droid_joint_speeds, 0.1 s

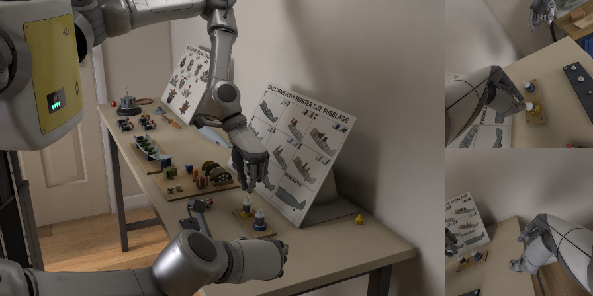R joints 26 68 -65 110 -4 -1 129, 551 -185 102, -4 82 -57, 100 5 0, 30, tips 13 19 134, 16 83 136, 7 47 80, -11 43 71. L joints 89 56 -130 124 -2 -32 105, 517 117 87, 0 0 -100, -74 68 0, 0, tips 17 -41 134, 18 -59 135, 7 -47 75, -11 -45 67. Torso joints 788. Base. Camera 561 -901 597, -10 92 -37, 100 10 -2

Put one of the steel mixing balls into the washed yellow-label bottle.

[-0.01, 0.00, 0.00, 0.00, 0.00, 0.00, 0.00, 0.71, 0.000, 0.000, 0.000, 0.000, 0.000, 0.000, 0.000, 0.000, 0.000, 0.000, 0.000, 0.000, -0.11, -0.04, 0.04, -0.07, -0.05, -0.02, -0.01, 1.00, 0.000, 0.000, 0.000, 0.000, 0.000, 0.000, 0.000, 0.000, 0.000, 0.000, 0.000, 0.000, 0.000, 0.000, 0.000, 0.00]
